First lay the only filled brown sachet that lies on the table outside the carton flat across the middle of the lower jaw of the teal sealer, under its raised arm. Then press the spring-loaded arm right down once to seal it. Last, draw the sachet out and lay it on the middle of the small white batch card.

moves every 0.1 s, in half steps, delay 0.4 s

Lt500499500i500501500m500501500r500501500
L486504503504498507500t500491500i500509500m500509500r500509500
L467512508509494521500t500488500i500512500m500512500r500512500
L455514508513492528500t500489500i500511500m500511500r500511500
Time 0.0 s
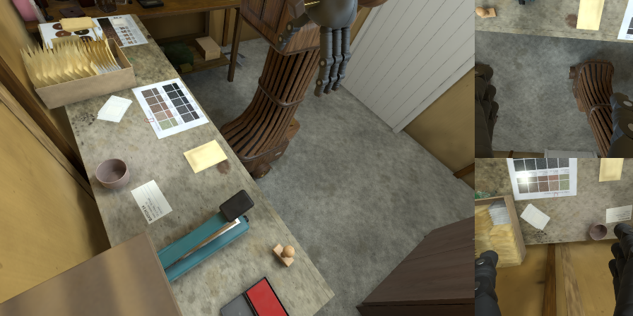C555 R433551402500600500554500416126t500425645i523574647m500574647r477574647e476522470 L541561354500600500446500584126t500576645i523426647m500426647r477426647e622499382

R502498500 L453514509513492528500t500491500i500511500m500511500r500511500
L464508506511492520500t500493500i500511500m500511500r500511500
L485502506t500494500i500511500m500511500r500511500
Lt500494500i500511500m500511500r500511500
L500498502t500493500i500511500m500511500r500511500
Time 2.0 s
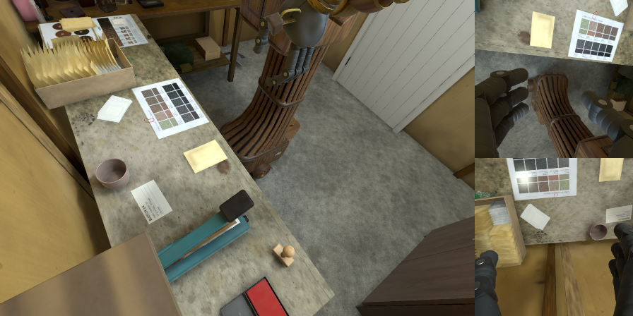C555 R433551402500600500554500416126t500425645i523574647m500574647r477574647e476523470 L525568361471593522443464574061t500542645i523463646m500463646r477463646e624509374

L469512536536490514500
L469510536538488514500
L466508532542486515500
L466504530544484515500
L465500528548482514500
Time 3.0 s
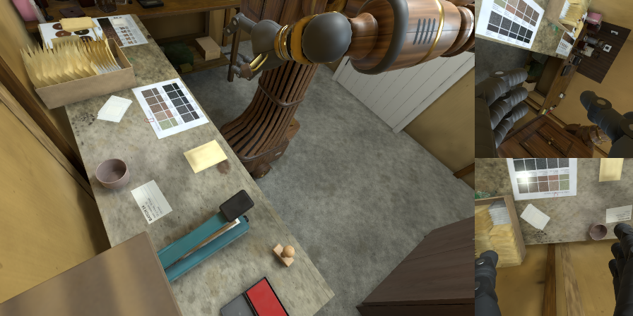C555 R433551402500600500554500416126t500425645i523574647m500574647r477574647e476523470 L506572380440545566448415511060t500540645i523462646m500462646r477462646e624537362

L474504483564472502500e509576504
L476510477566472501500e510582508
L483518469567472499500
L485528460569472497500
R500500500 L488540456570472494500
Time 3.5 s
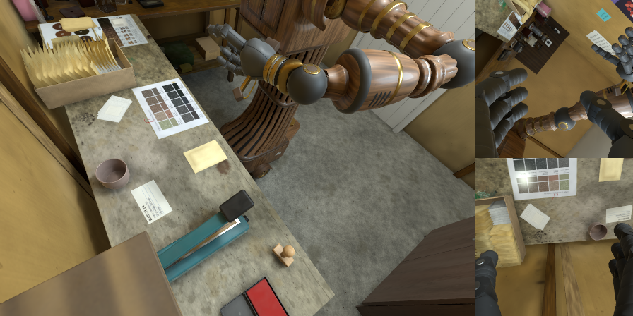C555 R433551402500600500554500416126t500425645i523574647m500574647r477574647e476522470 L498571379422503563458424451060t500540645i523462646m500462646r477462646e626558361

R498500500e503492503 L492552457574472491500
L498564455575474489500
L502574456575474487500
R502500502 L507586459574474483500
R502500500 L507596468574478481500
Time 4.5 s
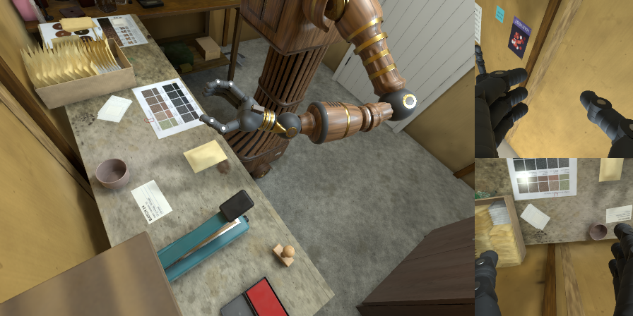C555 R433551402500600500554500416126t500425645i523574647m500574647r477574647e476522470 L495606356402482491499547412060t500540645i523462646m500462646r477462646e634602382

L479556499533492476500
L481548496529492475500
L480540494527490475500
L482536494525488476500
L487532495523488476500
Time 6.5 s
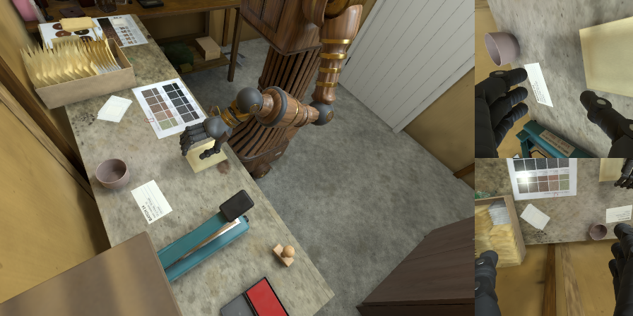C555 R433551402500600500554500416126t500425645i523574647m500574647r477574647e476522470 L486647355440574470574566516060t500540645i523462646m500462646r477462646e594637403

L507496513512486489500
L507494511510488490500
L504496509508490492500
L504496509508490492500
L504496509508492492500
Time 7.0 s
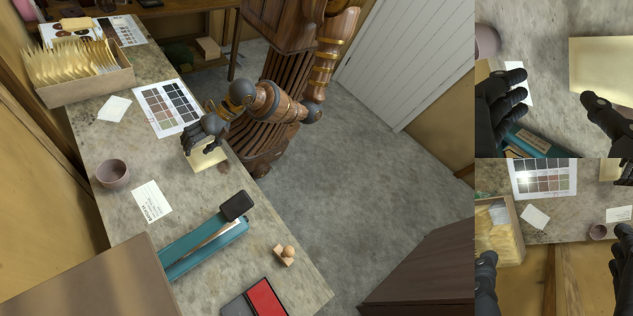C555 R433551402500600500554500416126t500425645i523574647m500574647r477574647e476522470 L488647358453584473577554535060t500540645i523462646m500462646r477462646e585638405

L504496509507494494500
L504496507505494497500
L503496505503494497500
L503496505503496497500
L501498504502498498500
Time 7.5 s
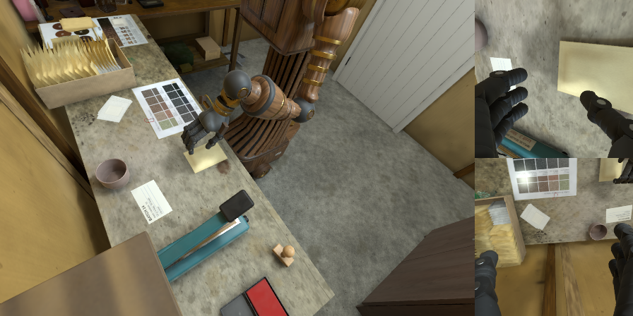C555 R433551402500600500554500416126t500425645i523574647m500574647r477574647e476522470 L489647361461589476577546544060t500540645i523462646m500462646r477462646e579638406

L500498502
hold
hold
L502524500
L504546501502500500500
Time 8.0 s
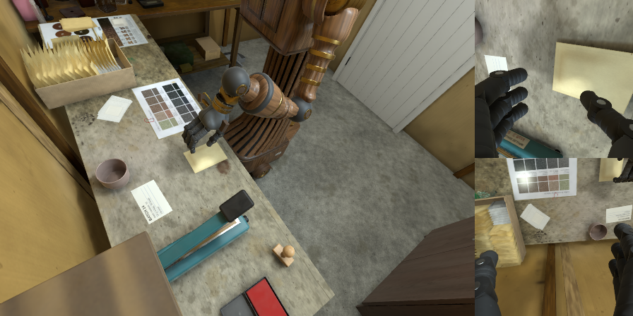C555 R433551402500600500554500416126t500425645i523574647m500574647r477574647e476522470 L490646362464590477576543548060t500540645i523462646m500462646r477462646e577638407

L504550501
L504546499
L502538500
L503528503
L517516512
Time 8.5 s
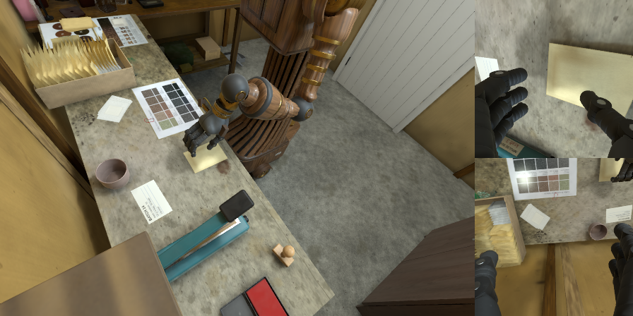C555 R433551402500600500554500416126t500425645i523574647m500574647r477574647e476522470 L491652362464591478577542549060t500540645i523462646m500462646r477462646e579639409

L534504521
L543500527
L543500527
L543500527
L543500527
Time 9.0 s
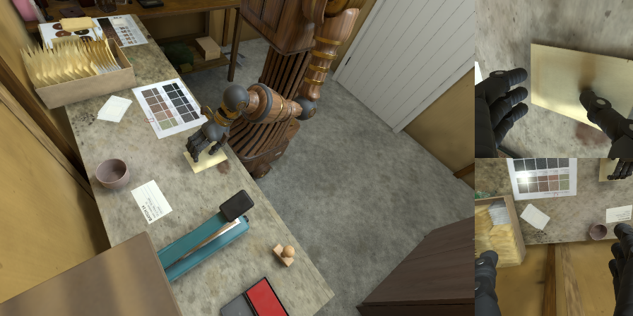C555 R433551402500600500554500416126t500425645i523574647m500574647r477574647e476522470 L495661364464591478577542549059t500539645i523462646m500462646r477462646e586641413

L541500526t500501501
L536496523
L532482522498500500500
L531470520497500505500t500501500
L547478528494500510500
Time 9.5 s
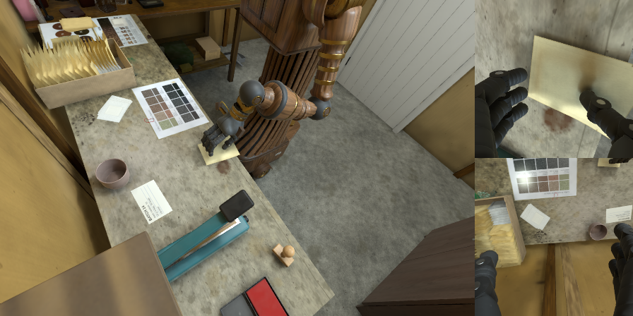C555 R433551402500600500554500416126t500425645i523574647m500574647r477574647e476522470 L506660372464591478576542549059t500539645i523462646m500462646r477462646e601640414

L562492537491500514500
L565508541490500519500
L556524539490500519500t500499500
R503496503e498506498 L532544523489500517500
Re495512497 L508558506489500517500
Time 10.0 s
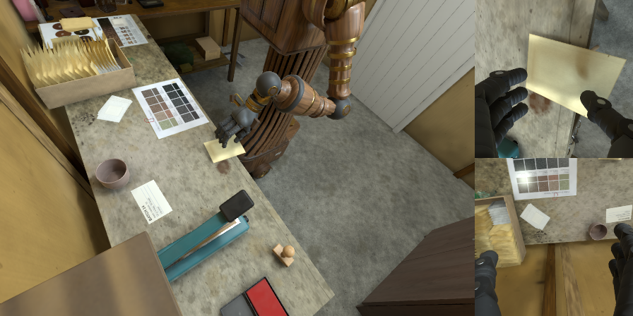C555 R433551401500600500554500416126t500425645i523574647m500574647r477574647e476522470 L518656379458587473573550547060t500540645i523462646m500462646r477462646e623631412

L488546492488500519500
L480520484484500522500
L480506486486500522500
L486502491489500517500
hold
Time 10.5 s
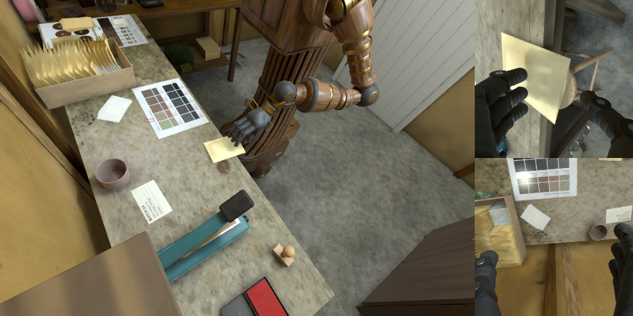C555 R433551402500600500554500416126t500425645i523574647m500574647r477574647e476522470 L525666384446577466564564541060t500540645i523462646m500462646r477462646e640624422

R498500500 L498498500498500502500
hold
L500500500
Lt500496500i500504500m500504500r500504500
L498496498500506500500t500488500i500512500m500512500r500512500
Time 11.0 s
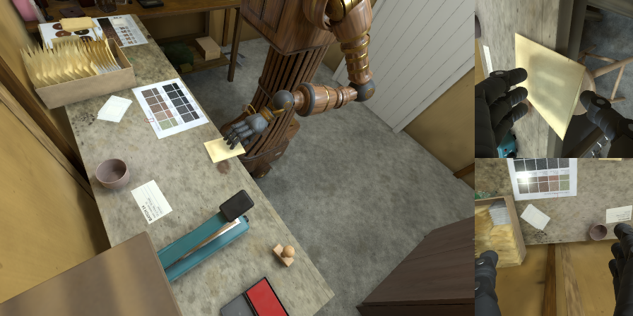C555 R433551402500600500554500416126t500425645i523574647m500574647r477574647e476522470 L521667381436565459554576535060t500540645i523462646m500462646r477462646e640625431

L497494497500512500500t500488500
L497494497500512500500t500488500i500512500m500512500r500512500
L497496497498510500500t500496499i500502500m500502500r500502500
L500496498498506500500t500496499i500502500m500502500r500502500
Lt500497499i500501500m500501500r500501500
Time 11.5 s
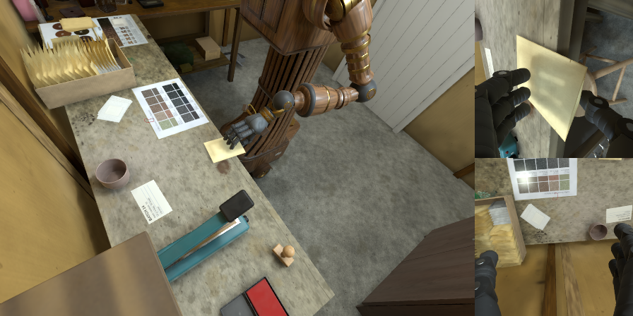C555 R433551402500600500554500416126t500425645i523574647m500574647r477574647e476522470 L521667381434565462556576532044t500532645i523470647m500470647r477470647e641623427

L500498502t500494498i500503499m500503499r500503499
R502498502e498506498 Lt500499500i500501500m500501500r500501500
Re500496502 Lt500497500i500502500m500502500r500502500
R498502500 Lt500501500i500500501m500500501r500500501
Lt500497500i500502500m500502500r500502500
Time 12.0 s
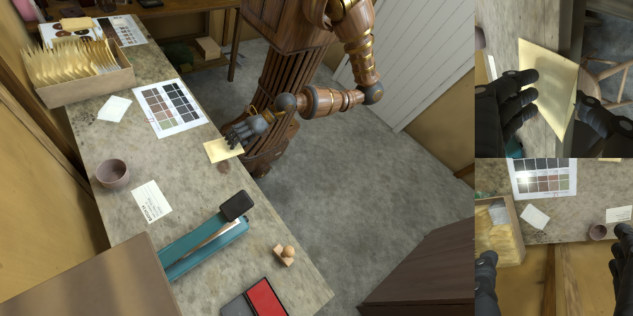C555 R433551402500600500554500416126t500425645i523574647m500574647r477574647e477521470 L521666380432564465557577529032t500525644i523475646m500475646r477475646e643621423

R500498502 Lt500501501i500501500m500501500r500501500
hold
hold
R502500498e495516495 L502500500t500497502i500502501m500502501r500502501
Lt500497501i500506498m500506498r500506498
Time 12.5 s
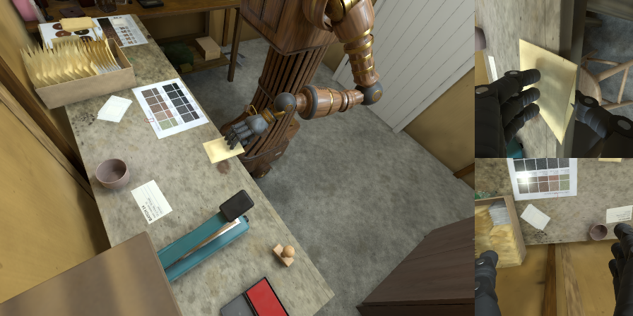C555 R433551402500600500554500416126t500425645i523574647m500574647r477574647e477520470 L520666380432564465557577529029t500523644i523477647m500477647r477477647e642622423

Lt500496501
Lt500494499i500506498m500506498r500506498
Lt500494499i500506498m500506498r500506498
Lt500494499i500505498m500505498r500505498
Lt500494499i500505498m500505498r500505498
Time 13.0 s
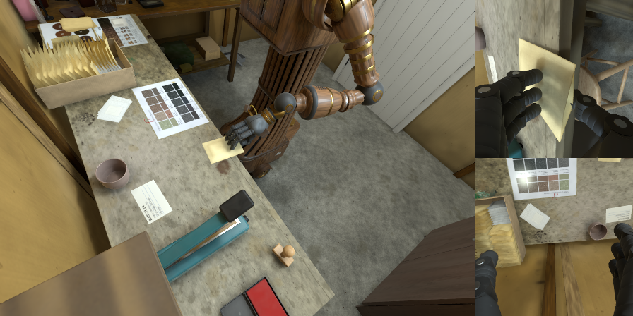C555 R433551402500600500554500416126t500425645i523574647m500574647r477574647e476522470 L520666380432564465557577529023t500522646i523481645m500481645r477481645e643621422

Li500505498m500505498r500505498
R500498502e507482505 Li500505498m500505498r500505498
Re500500500 Li500505498m500505498r500505498
R502496502 Li500505498m500505498r500505498
Re498508498 Li500505498m500505498r500505498
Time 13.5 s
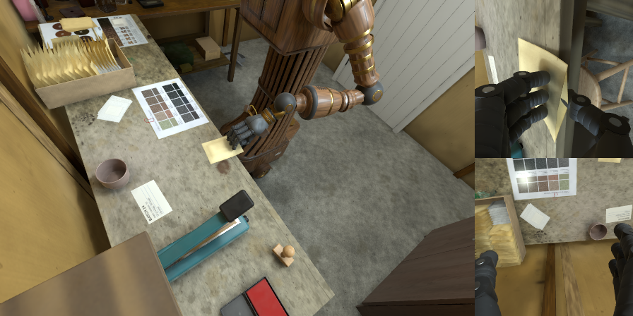C555 R433551401500600500554500416126t500425645i523574647m500574647r477574647e476522470 L520666380432564465557577529011t500516645i523487643m500487643r477487643e643621422

Li500505498m500505498r500505498
Li500505498m500505498r500505498
Li500504498m500505497r500504498
Li500504498m500505497r500504498
L501498504i500504498m500505497r500504498
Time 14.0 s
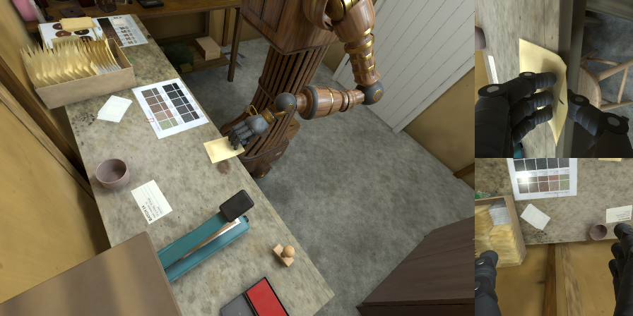C555 R433551402500600500554500416126t500425645i523574647m500574647r477574647e476522470 L520666380432564465557577529004t500514645i523494641m500493641r477494641e643621422

R500500500 Lm500505497r500504498
Re500504500 Li500504499m500505497r500504499
Lr500504499
Li500504499m500505497
Li500504498r500504498
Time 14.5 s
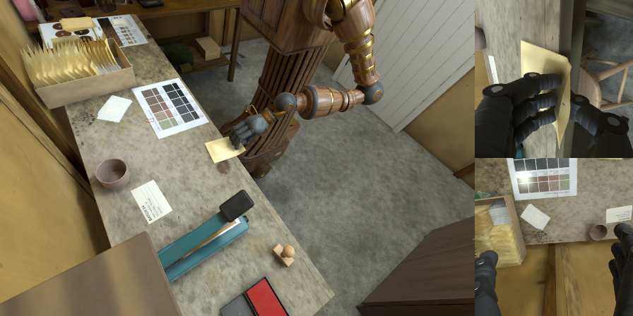C555 R433551402500600500554500416126t500425645i523574647m500574647r477574647e476521470 L520666380432564465557577529000t500514645i523499638m500497639r477499638e643621423

Li500504498m500505497r500504498
hold
hold
hold
hold
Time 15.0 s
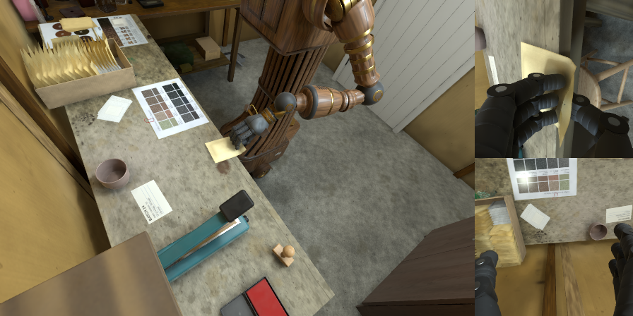C555 R433551402500600500554500416126t500425645i523574647m500574647r477574647e476522470 L520666380432564465557577529000t500515645i523503637m500498638r477503638e643621422

L500480502
L498462500
R502498502 L496460499500490500500m500504497
L489464496500480500500
R497500503 L483462496500474500500m500504498
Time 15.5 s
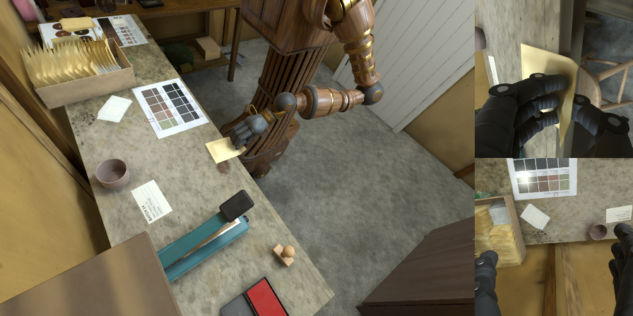C555 R433551402500600500554500416126t500425645i523574647m500574647r477574647e476522470 L520666380432564465557577529000t500516645i523504637m500499638r477504637e643621422

L480458494498470500500m500504498
L479456490498466500500
L478460486498466500500
L473468473498464500500
L468476458500462500500
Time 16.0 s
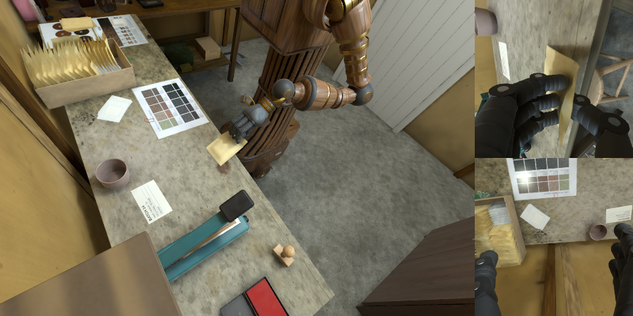C555 R433551402500600500554500416126t500425645i523574647m500574647r477574647e476522470 L517653379440564452550577539000t500516645i523504637m500500637r477504637e633631432

L464482451500462500500
L462484449498464500500
L462484451498464500500
L462482451500462500500
L462482451500462500500
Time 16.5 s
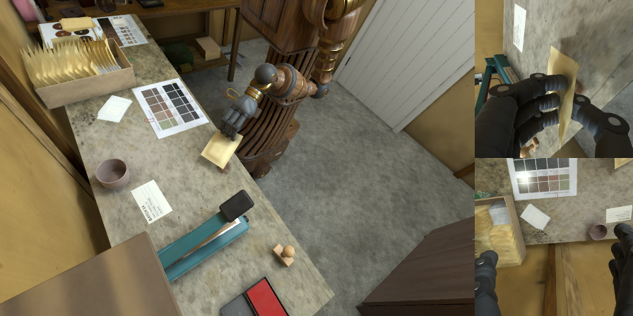C555 R433551402500600500554500416126t500425645i523574647m500574647r477574647e476522470 L511646371457564436536577552000t500516645i523504637m500500637r477504637e607642449

L462482449498464500500
L462482449498464498500
L462482449498462500500
L462482449498462500500
L462482449500464500500
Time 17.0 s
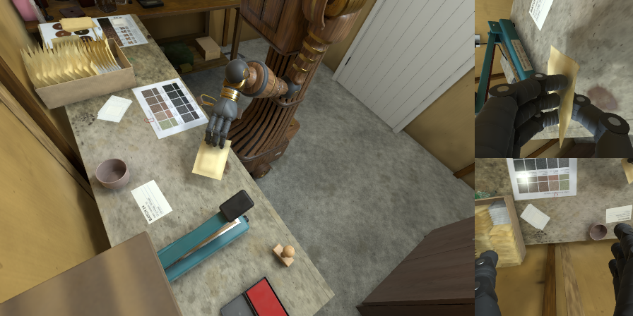C555 R433551402500600500554500416126t500425645i523574647m500574647r477574647e476522470 L500641357482563425515577561000t500516645i523505637m500500637r477504637e575645447

L462482449500464500500
L461484447500464500500
L461482447498464500500
L462482449498464500500
L462482451500466502500
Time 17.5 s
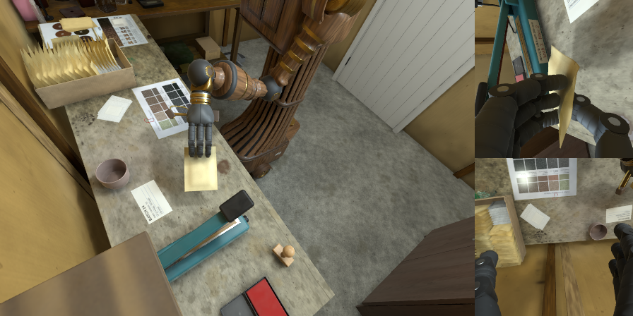C555 R433551402500600500554500416126t500425645i523574647m500574647r477574647e476522470 L490637343509562422493578562000t500516645i523505637m500500637r477504637e551639432

L466482450500468502500
L472486459500474500500
L479490472500480500500
L491494486
hold
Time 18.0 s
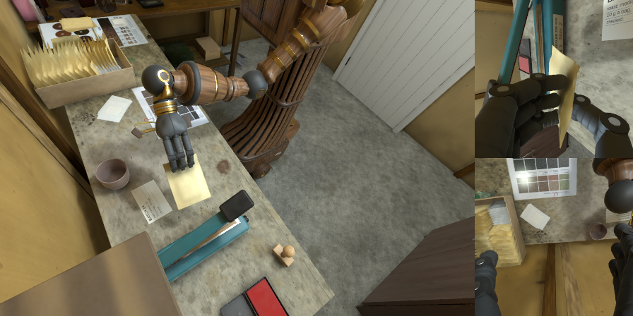C555 R433551402500600500554500416126t500425645i523574647m500574647r477574647e476522470 L479632327538562431470579554000t500516645i523505637m500500637r477504637e528618410

R503496503 L503498503
hold
L500502498
hold
hold
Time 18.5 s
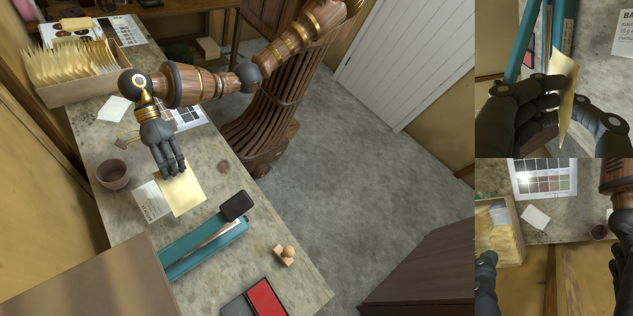C555 R433551402500600500554500416126t500425645i523574647m500574647r477574647e477521470 L477630323544562435466579551000t500516645i523505637m500500637r477504637e523611405

hold
R502498502
hold
hold
hold
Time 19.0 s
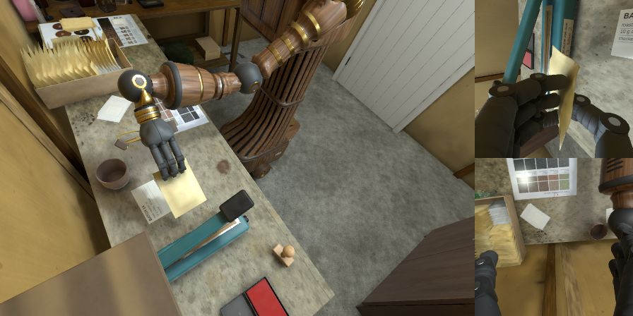C555 R433551402500600500554500416126t500425645i523574647m500574647r477574647e476522470 L477631323544562435466579551000t500516646i523505637m500500637r477504637e523611405

hold
hold
hold
L503510495491500496500
L508524488483502489500
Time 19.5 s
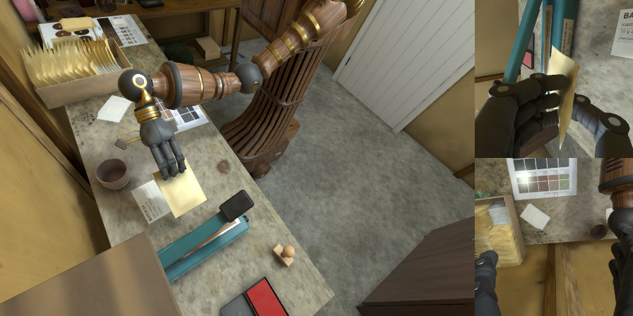C555 R433551402500600500554500416126t500425645i523574647m500574647r477574647e476523470 L477630323544562435466579551000t500516645i523505637m500500637r477504637e523611405

L512536483478504486500
L516538478474506485500
L519540475476506483500
L522534468478506484500
Re503488503 L524526462486504491500
R500500500 L529518456
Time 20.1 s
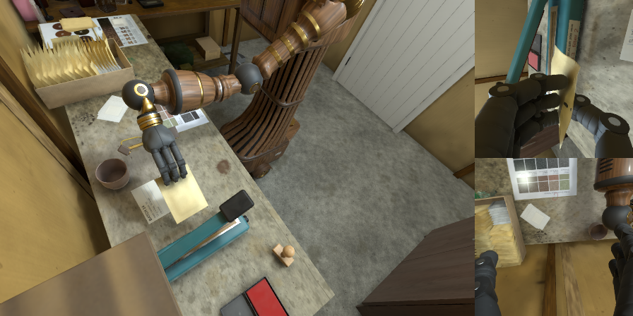C555 R433551402500600500554500416126t500425645i523574647m500574647r477574647e476523470 L478635320547551428472586543000t500516645i523505637m500500637r477504637e524613406

L533510454
L533510454
L530514458502500502500
L525520466505500503500
L516528480507500505500
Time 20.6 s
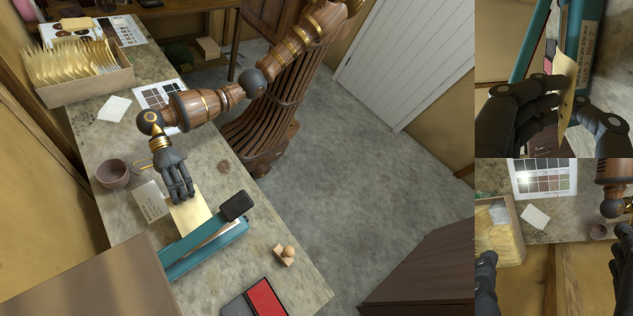C555 R433551402500600500554500416126t500425645i523574647m500574647r477574647e477521470 L485643310549534419483594529000t500516645i523505637m500500637r477504637e528615404

L506528492508500506500
L502516500505500505500
R500498502 L500504500
hold
hold
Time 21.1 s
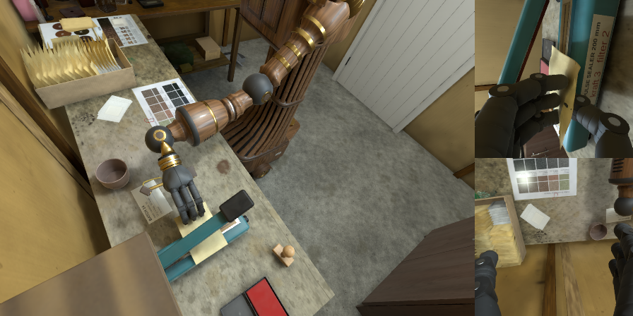C555 R433551402500600500554500416126t500425645i523574647m500574647r477574647e477521470 L492650300548539421480592533000t500516645i523505637m500500637r477504637e532614397

hold
hold
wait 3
L500500500
hold
hold
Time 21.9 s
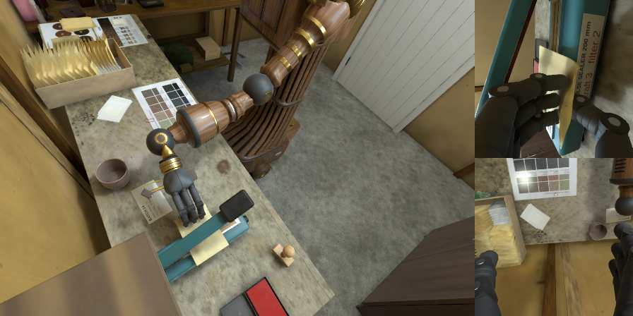C555 R433551402500600500554500416126t500425645i523574647m500574647r477574647e477521470 L492651300547540422479591534000t500516646i523505637m500500637r477504637e532614397

Lt500504499i500475510m500480510r500475510
Lt500514499i500466511m500470511r500466511
R502498502 L502496502t500519499i500461509m500468510r500462509
Lt500514500i500480503m500482503r500480503
R500500498 Lt500506500i500494500m500494499r500494500
Lm500500498r500501499
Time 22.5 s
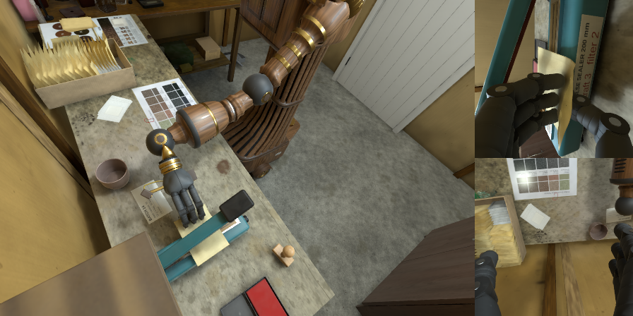C555 R433551402500600500554500416126t500425645i523574647m500574647r477574647e477521470 L491652300547540421479591535006t500517645i523496641m500493642r477496642e532614397

L500500500m500501499r500502499
L497498507m500501500
L491498516
L479498534
L473494545502502500500
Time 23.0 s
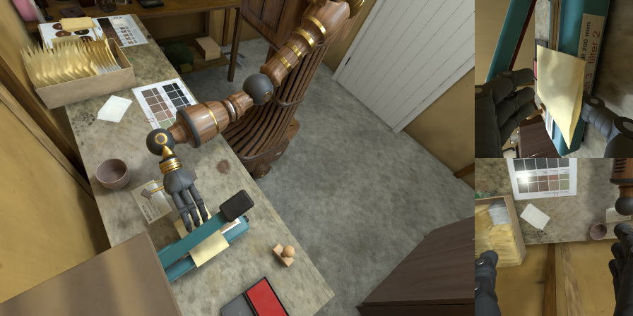C555 R433551402500600500554500416126t500425645i523574647m500574647r477574647e476522470 L492651300547540422479591534043t500531645i523470647m500471646r477470647e532614397

L488474536506506501500
L507452523511508504500
L523436509514510507500
R504498499 L533424501516512507500
L538414495518514506500
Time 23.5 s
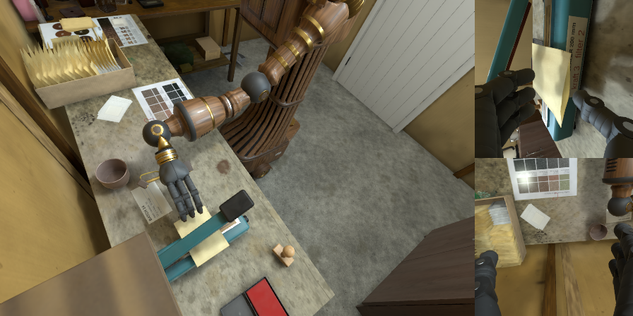C555 R433551402500600500554500416126t500425645i523574647m500574647r477574647e476523470 L487650307546542421479591536042t500531645i523470647m500471647r477471647e531615401

L541406493520516508500
L545400490520518508500
L548398487520518508500
L551408480520516508500
L555436461516512507500
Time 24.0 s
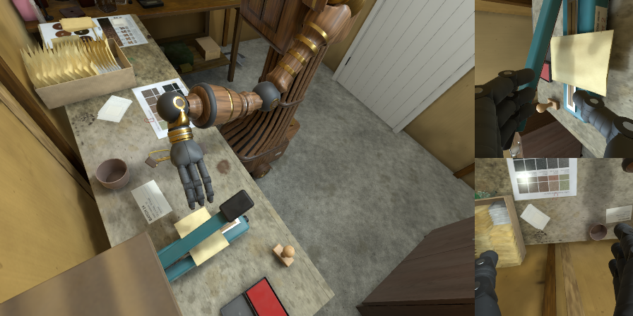C555 R433551402500600500554500416126t500425645i523574647m500574647r477574647e476522470 L496628309531558425479582554042t500531645i523470647m500471647r477471647e544624398

L557466444511506504500
L549488446
L535500457
L517502478
hold
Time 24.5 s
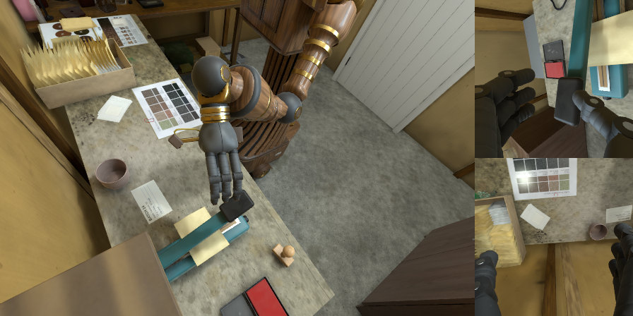C555 R433551402500600500554500416126t500425645i523574647m500574647r477574647e476522470 L510608300517571431483571569042t500531645i523470647m500471647r477471647e558616379

hold
hold
L509518504
L516538509498500500500
L519550512
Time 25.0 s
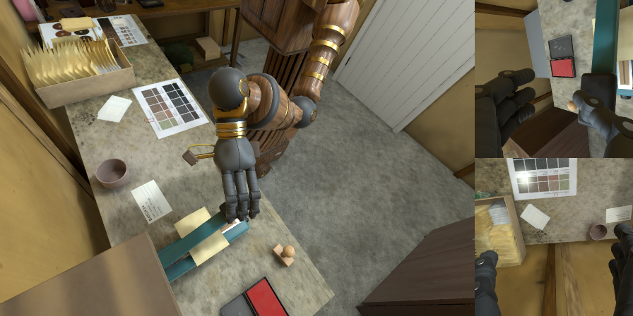C555 R433551402500600500554500416126t500425645i523574647m500574647r477574647e476522470 L514608294517571432483570569042t500531645i523470647m500471647r477471647e563613375

R502498502 L522554514
L522558514
L515560513
R498500500e503492503 L513558511
L510554508
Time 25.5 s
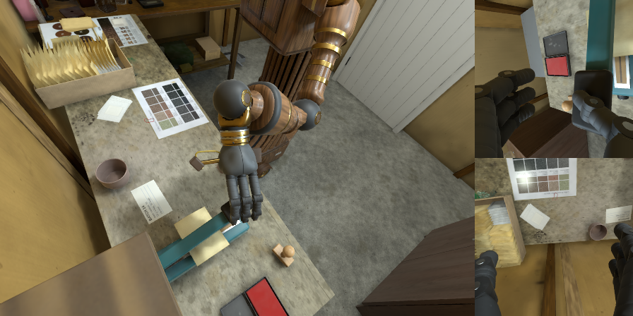C555 R433551402500600500554500416126t500425645i523574647m500574647r477574647e476522470 L519618297518570431483571568041t500530645i523470647m500471647r477471647e571618378

L508546506t500503501
L505538503t500504501
L504532501t500505501
L504528501t500506501
L504520499t500507502
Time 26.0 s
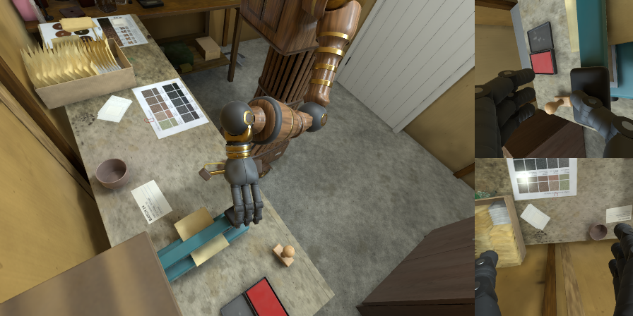C555 R433551402500600500554500416126t500425645i523574647m500574647r477574647e476521470 L522632299517570431483571568039t500528644i523470647m500471647r477471647e578623382

Lt500509502
Lt500511503
Lt500513503
Lt500514503
Lt500515503
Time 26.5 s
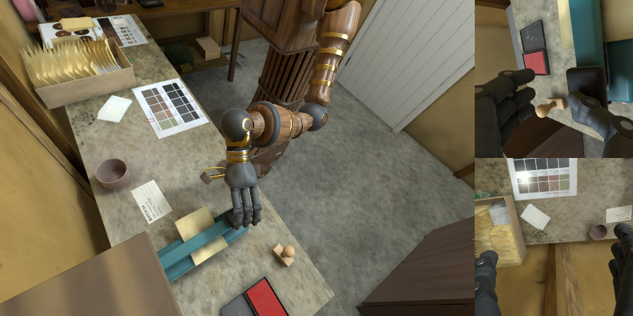C555 R433551402500600499554499416126t500425645i523574647m500574647r477574647e476522470 L522637300517570431483571568036t500525643i523470647m500471647r477471647e580625384

L503512497t500516503
Lt500517503
Lt500518503
Lt500519503
Lt500520503
Lt500521503
Lt500522503
